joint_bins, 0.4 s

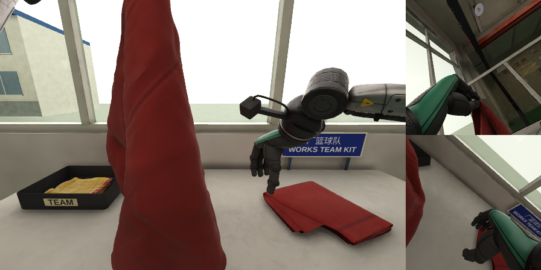R joints 147 50 -107 108 -89 72 -125, 560 -141 1019, -1 5 -100, 100 8 -1, 57, tips 15 11 125, 21 83 125, 4 83 125, -13 83 122, -28 86 109. L joints 122 21 -24 50 135 -71 -31, 507 90 1446, -9 -95 -29, 0 29 -96, 0, tips 15 -40 125, 22 -52 126, 2 -47 124, -12 -47 122, -28 -49 109. Torso joints 129. Base. Head 0 -2. Camera 227 0 1211, 97 0 -25, 0 -100 0

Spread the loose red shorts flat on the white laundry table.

128 128 128 128 128 128 128 152 128 128 128 128 128 128 128 128 128 128 128 128 128 128 128 131 115 137 110 140 112 121 0 128 128 128 128 128 128 128 128 128 128 128 128 128 128 128 128 128 128 128 128 128
